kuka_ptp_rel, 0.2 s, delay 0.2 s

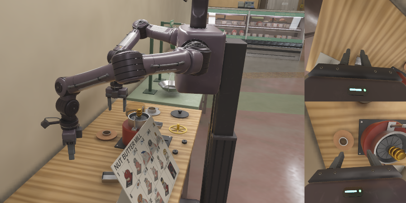R joints 99 32 -118 105 -66 1 78, 441 -128 185, -1 -1 -100, -99 11 1, 70. L joints 95 45 -119 78 -66 9 -41, 542 318 173, 0 0 -100, 25 -97 0, 30. Torso joints 817. Base. Camera 187 1230 780, 4 -93 -37, -100 -6 3

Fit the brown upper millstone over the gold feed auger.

R: PTP_REL {A1 -5.79, A2 -3.46, A3 -1.20, A4 -10.78, A5 4.26, A6 0.40, A7 -4.06}
